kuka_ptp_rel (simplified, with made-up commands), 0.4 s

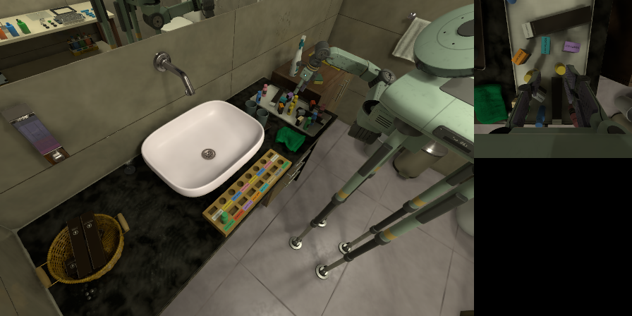R joints 72 96 -70 117 -82 96 35, 672 -82 147, 19 4 -98, 21 -98 0, 44. Torso joints 617. Base. Camera 38 905 864, 46 -42 -78, -60 -80 7

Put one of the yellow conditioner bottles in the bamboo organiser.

PTP_REL {A1 1.16, A2 -1.87, A3 -2.48, A4 -0.69, A5 -2.62, A6 -1.41, A7 -2.56}
